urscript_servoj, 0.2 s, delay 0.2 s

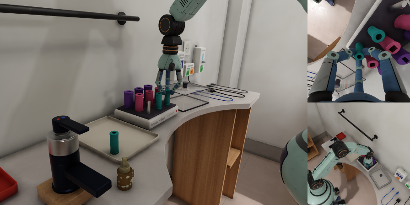R joints 1 35 94 0 44 -16, 521 -13 106, 0 -1 -100, 97 26 0, 19, tips 0 -16 146, 16 10 146, -15 9 146. Torso joints 284. Base. Camera -18 639 350, 65 -69 -33, -72 -70 4
servoj([0.0209, 0.6068, 1.6479, -0.0054, 0.7612, -0.2798])
rq_move(221)
set_thumb([0.000, -0.016, 0.146])
set_index([0.016, 0.010, 0.146])
set_middle([-0.015, 0.009, 0.146])
set_torso([0.284])
set_base([0.000, 0.000, 0.0000])

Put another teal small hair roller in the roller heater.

servoj([0.0208, 0.6026, 1.6472, -0.0054, 0.7664, -0.2798])
rq_move(204)
set_thumb([0.000, -0.022, 0.146])
set_index([0.021, 0.012, 0.146])
set_middle([-0.020, 0.012, 0.146])
set_base([0.000, 0.000, 0.0001])
